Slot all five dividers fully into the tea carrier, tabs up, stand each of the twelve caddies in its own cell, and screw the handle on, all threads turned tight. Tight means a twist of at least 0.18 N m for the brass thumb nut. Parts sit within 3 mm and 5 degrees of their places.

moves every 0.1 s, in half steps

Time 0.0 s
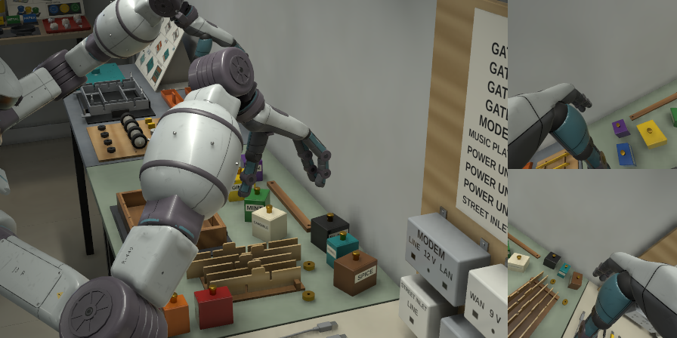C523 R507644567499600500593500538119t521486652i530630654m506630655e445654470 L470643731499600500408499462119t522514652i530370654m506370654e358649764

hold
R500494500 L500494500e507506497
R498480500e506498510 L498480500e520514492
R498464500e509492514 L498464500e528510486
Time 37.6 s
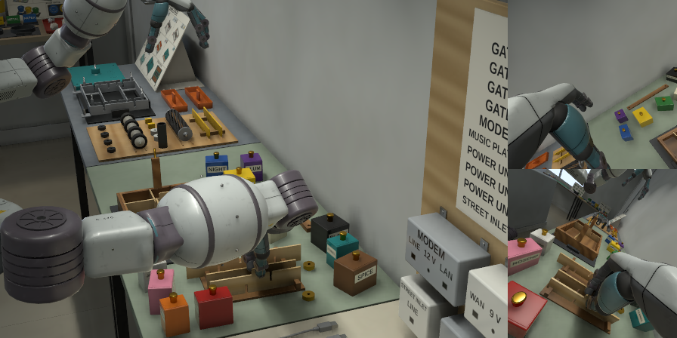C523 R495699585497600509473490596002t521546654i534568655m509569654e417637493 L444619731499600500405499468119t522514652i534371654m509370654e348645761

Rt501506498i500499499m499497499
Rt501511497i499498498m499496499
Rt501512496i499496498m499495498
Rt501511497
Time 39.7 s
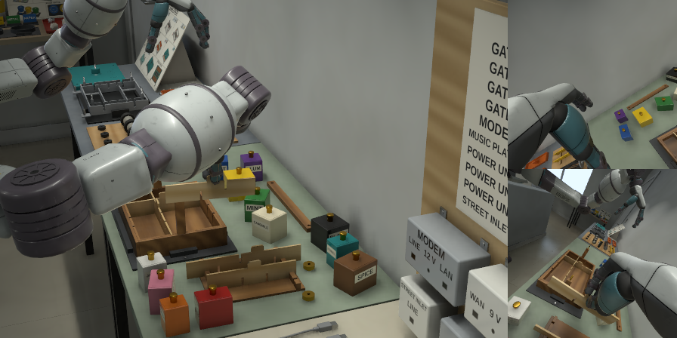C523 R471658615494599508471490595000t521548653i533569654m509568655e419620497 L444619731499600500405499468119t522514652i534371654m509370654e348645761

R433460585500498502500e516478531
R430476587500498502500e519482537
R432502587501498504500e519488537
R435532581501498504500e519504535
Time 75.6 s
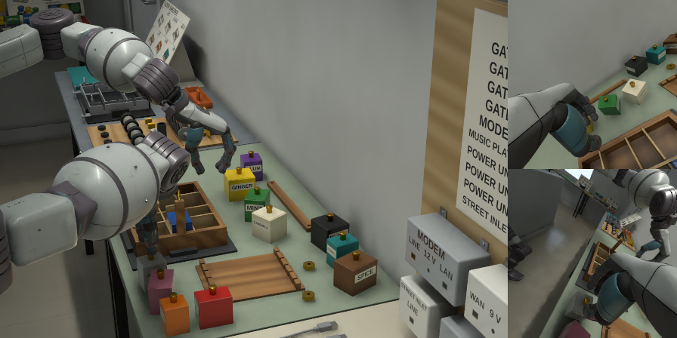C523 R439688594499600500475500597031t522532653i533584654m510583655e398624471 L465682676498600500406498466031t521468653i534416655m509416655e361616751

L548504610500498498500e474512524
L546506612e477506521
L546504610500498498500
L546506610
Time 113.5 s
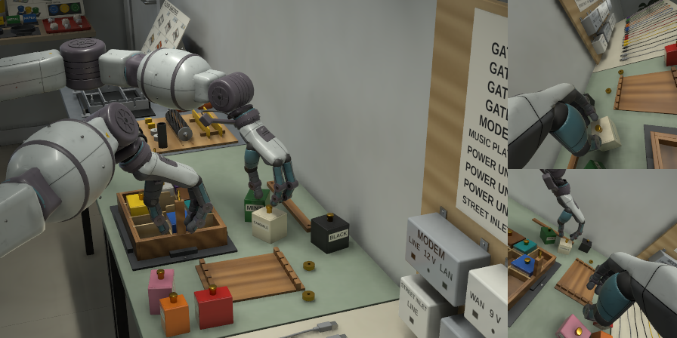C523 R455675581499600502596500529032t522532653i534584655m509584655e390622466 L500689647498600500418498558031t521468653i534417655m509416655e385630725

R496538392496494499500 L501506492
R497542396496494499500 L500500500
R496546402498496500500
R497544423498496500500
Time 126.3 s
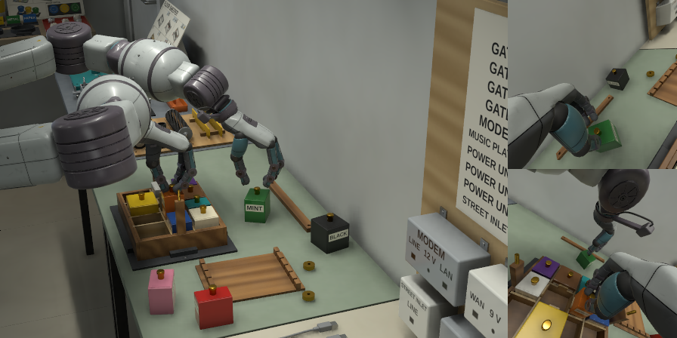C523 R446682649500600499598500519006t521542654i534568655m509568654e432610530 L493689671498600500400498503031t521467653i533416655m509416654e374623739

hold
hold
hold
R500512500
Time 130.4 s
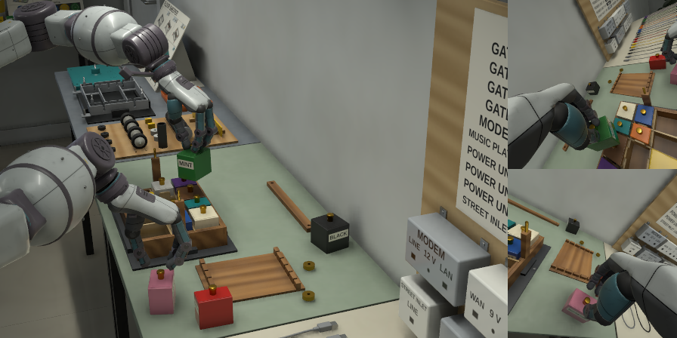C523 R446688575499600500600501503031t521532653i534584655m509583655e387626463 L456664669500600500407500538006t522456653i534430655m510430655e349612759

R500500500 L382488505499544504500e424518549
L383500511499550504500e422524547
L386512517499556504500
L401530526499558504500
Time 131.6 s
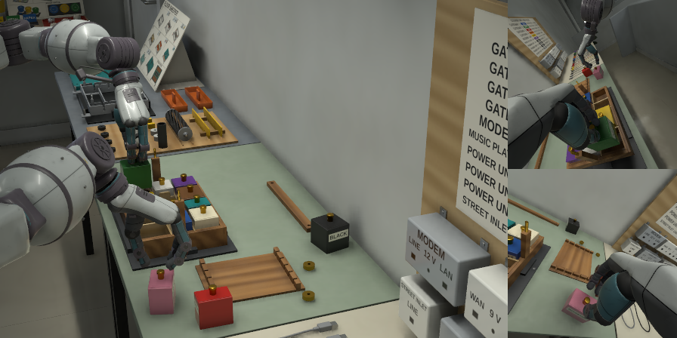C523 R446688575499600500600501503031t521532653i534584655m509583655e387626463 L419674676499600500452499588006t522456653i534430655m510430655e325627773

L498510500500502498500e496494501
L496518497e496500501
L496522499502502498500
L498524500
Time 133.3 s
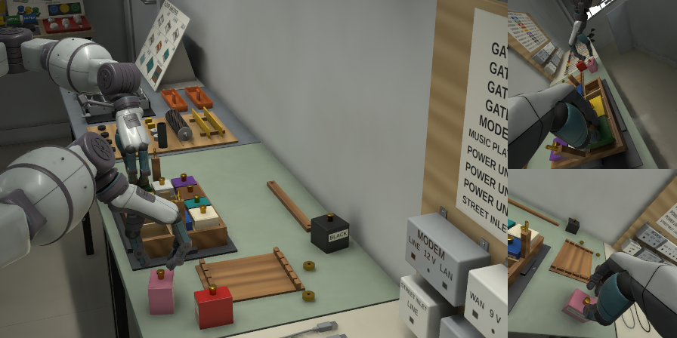C523 R446688575499600500600501503031t521532653i534584655m509583655e387626463 L419690676500600501454499589006t522456654i533430655m509430655e325632774

L500512500e500502500
L500506500
hold
L500502500
hold
R500502500t500502500i500497500m500498500 Lt501495499i500503499m500502499
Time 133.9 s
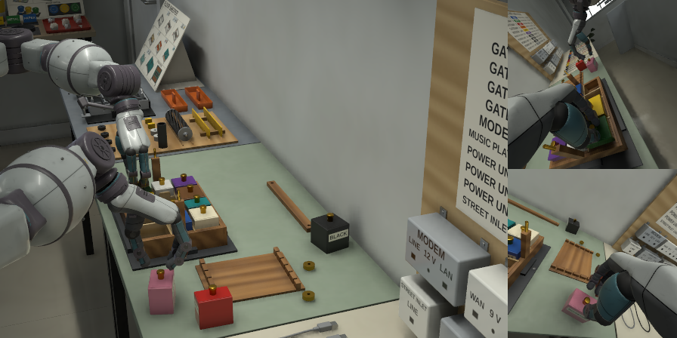C523 R446688575499600500600501503031t521532653i534584655m509583655e387626463 L419691676500600501454499589006t522456654i534430655m509430655e325633774

R500510500t500505500i500494500m500495500 Lt500498500i500501500m500501500
R502516500t500505500i500494500m500494500 Lt500501500i500499500m500499500
R502520500t500505500i500494500m500494500
R502522500t500504500i500494500m500494500 Lt500501500i500499500m500499500
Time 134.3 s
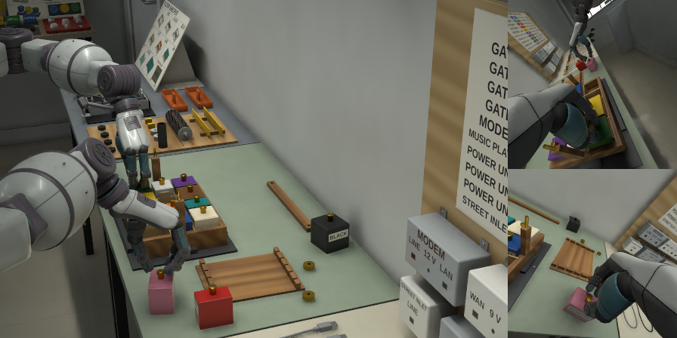C523 R446692575499600500600501503019t522538653i534577655m509577655e387627463 L419691676500600501454499589008t522457654i534429655m509429655e325633774

R502522498t500504500i500494500m500494500 Lt500502500i500498500m500499500
R502518498t500504500i500493500m500494500 L500500500t500504500i500496500m500496500
R500510500500502500500t500504500i500493500m500494500 L500484500t500508500i500490500m500492500
Rt500505500i500493500m500494500 L500460500t500510499i500489499m500489499
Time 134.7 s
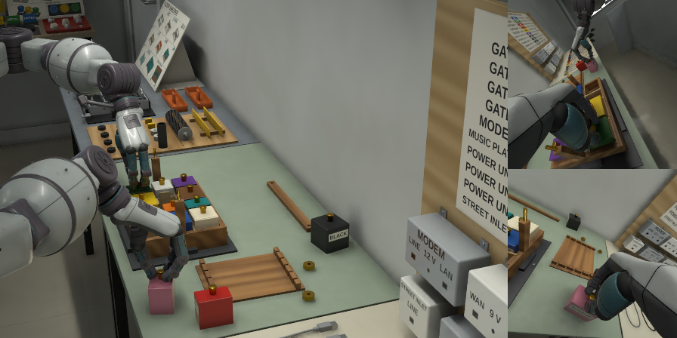C523 R446695575499600500600501502008t522541654i534570656m509569655e388628463 L419688676500600501454499589019t522463654i534423655m509423655e325632774

Rt500499500i500498499m500494499 L510430503500496500500t500509499i500490499m500490499
Rt500504499i499497499m500499499 L523412506500490500500t500509500i500491500m500490500e509458495
Rt501506498i499497498m500499498 L551414514500476500500t500506500i500493500
Rt501506498i499498499m500500499 L578426520500464500500i500496500
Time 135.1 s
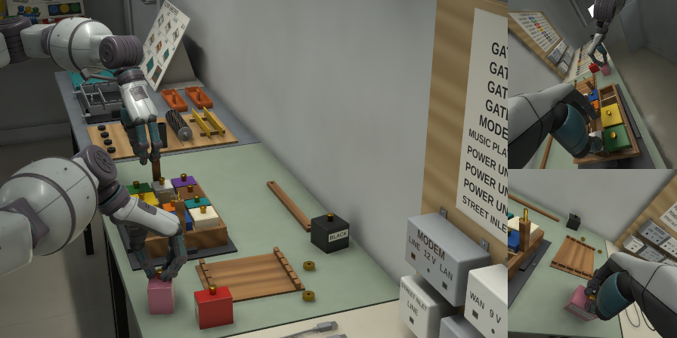C523 R446695575499600500600501502006t521542653i534568655m509569655e388628463 L426671678500600501443499582040t522472653i534412655m509412655e327625772

L601450527498456500500e543466480
L613474531500450500500e548466475
L617492532500448500500e555478472
R500498500 L617504532500446498500e555482470
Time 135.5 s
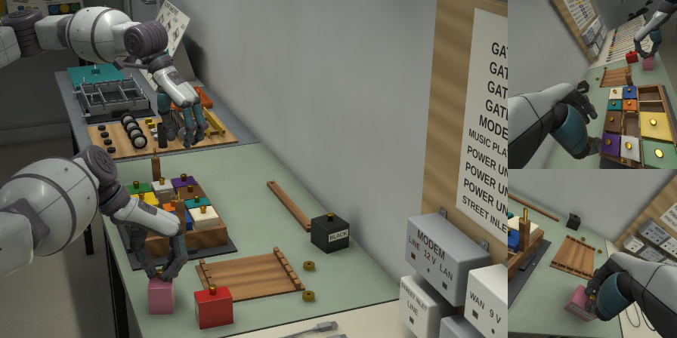C523 R446695575499600500600501502007t522542653i534569655m509569655e388628463 L451666684498600500417498555041t522473653i534411654m509412655e337619767

R499484506 L617514532501446496500e558484466
R496468516500498500500m500498499 L615522531503448496500e565486459
R490456543500494500500 L615528531502448498500e567494455
R483452570500492500500i499497499e554464544 L615532531503448496500e569498448
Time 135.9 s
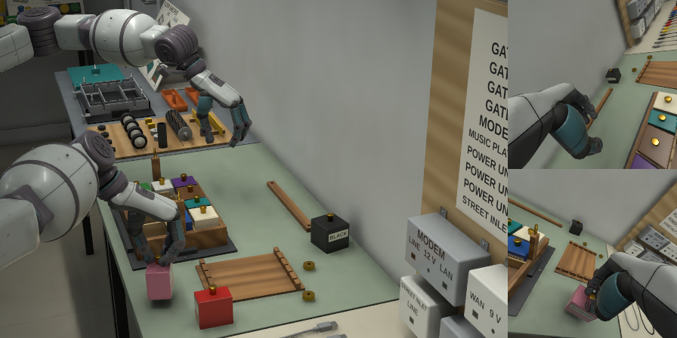C523 R445688582500600500600500505006t522542653i534569655m509569655e391626466 L476670691498600499402498519041t522473653i534411654m509412655e352616758

R476450591500492500500t501505499i499496499e569454565 L613536531503448496500e575502446
R469452599500492502500e574454576 L611540531503448496500e576506439
R467456600500490502500e572458584 L607540528503452496500e577510435
R469458599500490500500e568456587 L597540527503456496500e573514434
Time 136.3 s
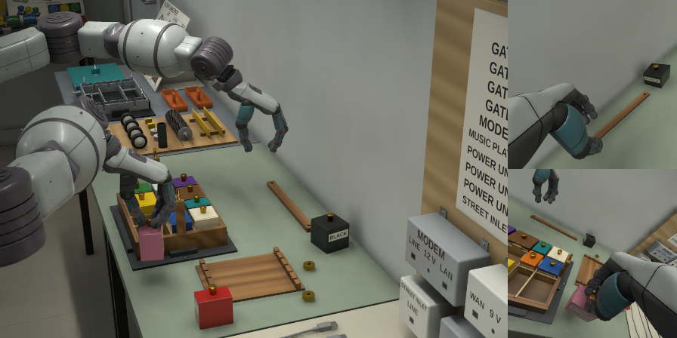C523 R439679600499600500599501511006t522542653i534569655m509569655e407616482 L497677697498600499401498486041t522473653i534411654m509412655e368617745

R473458599500490500500e563456592 L572532519503466496500e553512445
R474460603500490500500e558454596 L547520513503478496500
R476462606500490500500e553458603 L521512507
R482462607502490500500e545462604
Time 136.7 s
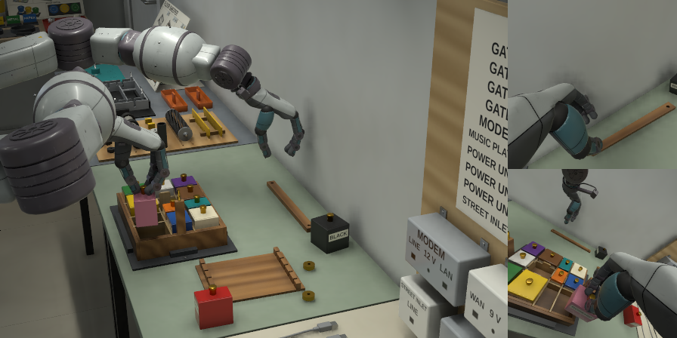C523 R434670622500600499598501518006t522542653i534569655m509569655e420606503 L508682700498600499405498469041t522473653i534411654m509412655e377619735

R490464608502490500500e540466601
R498468607502490500500e533468602
R510474607502490500500
R522478607502490500500 L500500500500498500500
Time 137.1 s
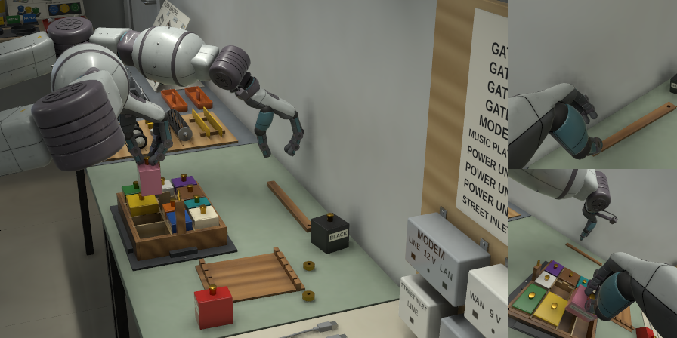C523 R434662649499600500597501526006t522542653i534569655m509569655e427599525 L508682700499600500405499468041t522473653i534411654m509412655e376619736

R536490598500490500500e521496586
R542506583500492500500e518504571 L500500500500500500500
R531536551502494498500e514520541
R514560516e512534516 L500500500
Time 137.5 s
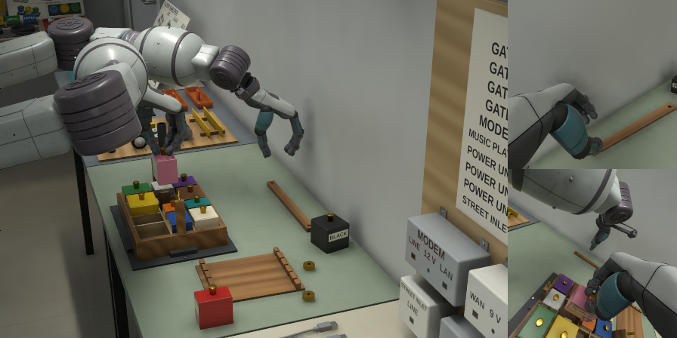C523 R441667665499600499595502531006t522542653i534569655m509569655e432600541 L508682700499600500405499468041t522473653i534411654m509412655e376619736

R504560499e508530499
R503542496
R501524496
hold
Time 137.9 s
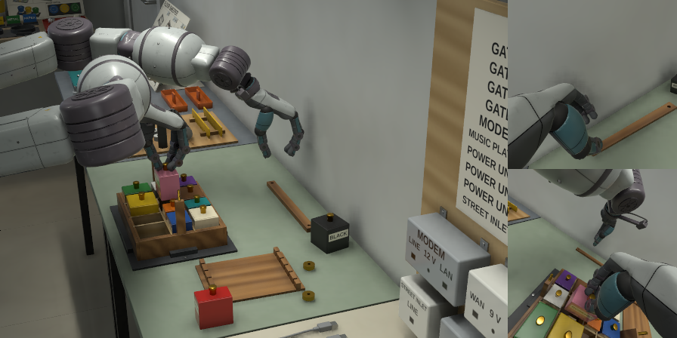C523 R441675664499600500595501531006t522542653i534569655m509569655e433605542 L508682700499600500405499468041t522473653i534411654m509412655e376619736

R500500500
hold
hold
R500504500504498503500
R500510500505498505500
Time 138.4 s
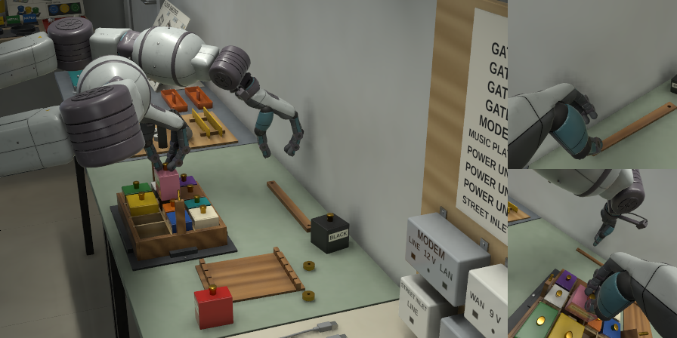C523 R441675664499600501595501532006t522542653i534569655m509569655e433606541 L508682700499600500405499468041t522473653i534411654m509412655e376619736

R500514498503498505500
R500516500
R500518500
R500516500
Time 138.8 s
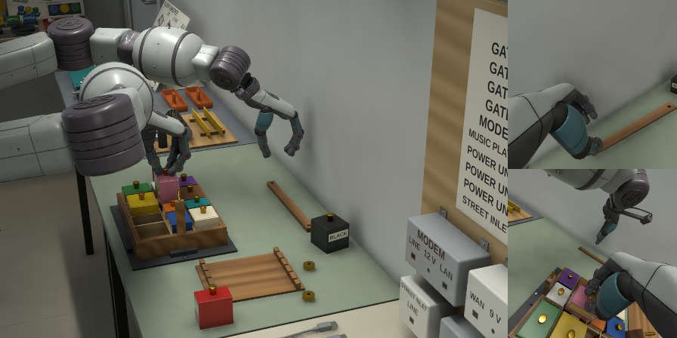C523 R441678664497600502595502533006t522542653i534569655m509569655e433609540 L508682700499600500405499468041t522473653i534411654m509412655e376619736

hold
R498502500
hold
hold
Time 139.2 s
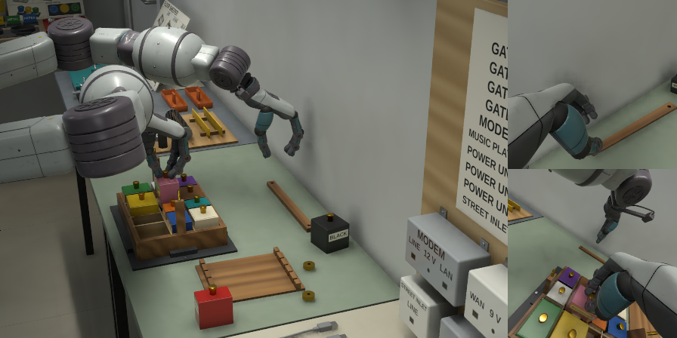C523 R441680664497600502595502533006t522542653i534569655m509569655e434610540 L508682700499600500405499468041t522473653i534411654m509412655e376619736

hold
R500512500
R500526500
R500534500e504516501
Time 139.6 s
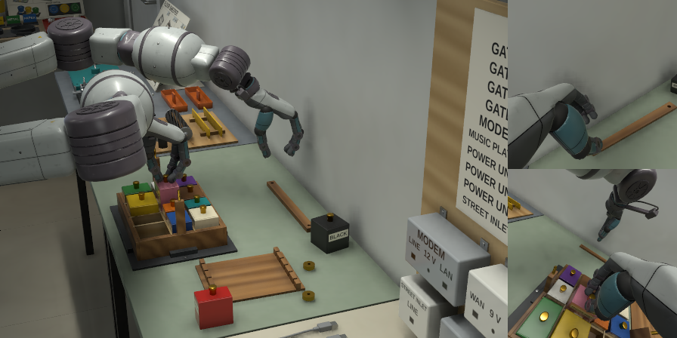C523 R441682664497600502595502533006t522542653i534569655m509569655e434611540 L508682700499600500405499468041t522473653i534411654m509412655e376619736

R500534500e503514505
R500534500e503516505
R500532500e504518503
R500524500e502512500
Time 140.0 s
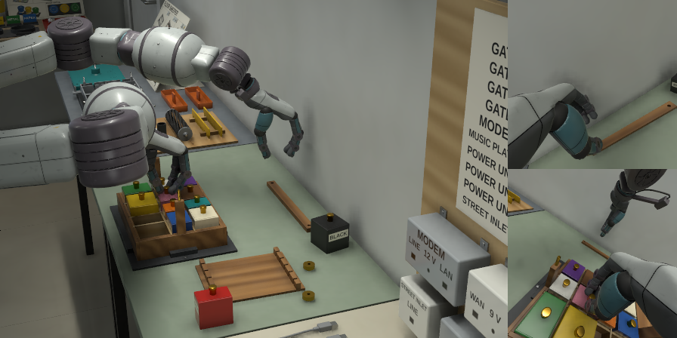C523 R441690664497600502595502533006t522542653i534569655m509569655e435615541 L508682700499600500405499468041t522473653i534411654m509412655e376619736

R502510500
R498508500
R500500500
hold
hold
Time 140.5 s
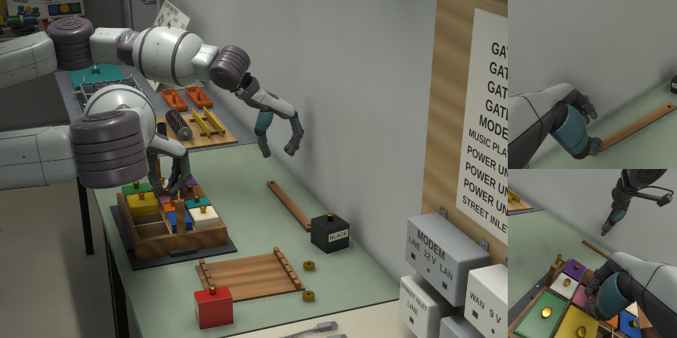C523 R441691664497600502595502533006t522542653i534569655m509569654e435616541 L508682700499600500405499468041t522473653i534411654m509412655e376619736

Rt500504499i500498499
Rt500501500i500499500m500499500
Rt500499500i500501500m500501500
hold
Rt500499500i500501500m500501500
Rt500499500i500501500m500502500
Rt500497500i500504500m500504500
Rt500493500i500512500m500510500
Rt500491500i500517500m500512500
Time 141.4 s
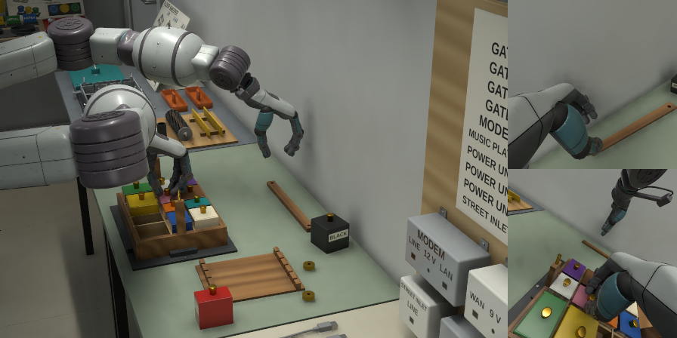C523 R441691664497600502595502533016t521538653i534574655m509574655e435616541 L508682700499600500405499468041t522473653i534411654m509412655e376619736

Rt500492500i500513500m500510500
Rt500496500i499508499
Rt500499500i500500499m500503500
R500498500t500501500i500498500
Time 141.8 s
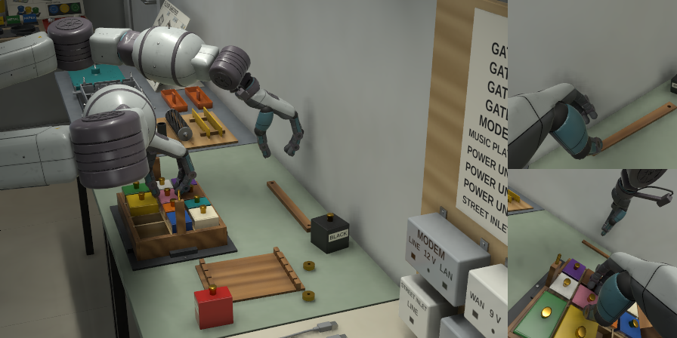C523 R441691664497600502595502533034t521531653i533587654m509583654e435616541 L508682700499600500405499468041t522473653i534411654m509412655e376619736

R500480500
R500458498
R504432484t500501500i500499500e489464476
R509418465e482454455
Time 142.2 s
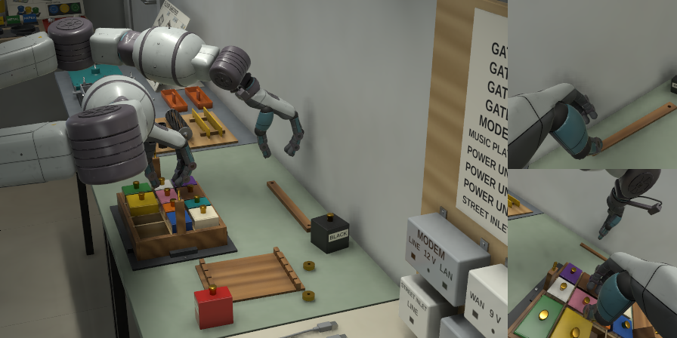C523 R441683663497600502595502533032t521532653i534584655m509584654e434611539 L508682700499600500405499468041t522473653i534411654m509412655e376619736

R520422434500502500500e475462423
R528440407e468480402
R533462390498502500500e462496387
R538478384e457508384
